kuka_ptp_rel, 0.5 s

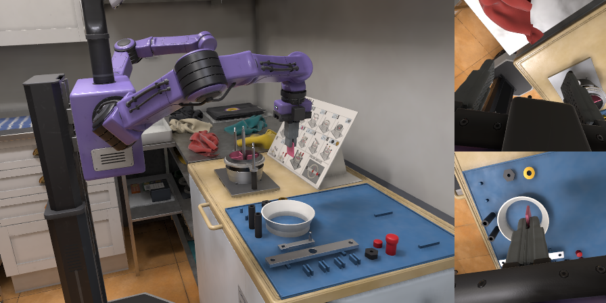R joints 132 46 50 91 93 97 -85, 539 -261 239, 0 9 -100, 100 -3 0, 3. L joints 158 60 32 99 82 112 -148, 470 380 292, 0 0 -100, 71 -70 0, 94. Torso joints 688. Base. Camera 65 -1195 567, 27 91 -32, 95 -30 -5

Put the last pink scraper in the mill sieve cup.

R: PTP_REL {A1 -2.66, A2 -12.64, A3 7.59, A4 -0.25, A5 4.58, A6 -2.40, A7 13.42}
R: GRIP(0.0)
L: PTP_REL {A1 -0.05, A2 0.07, A3 -0.01, A4 0.11, A5 -0.03, A6 -0.11, A7 0.13}
SET_torso({t1 0.9})
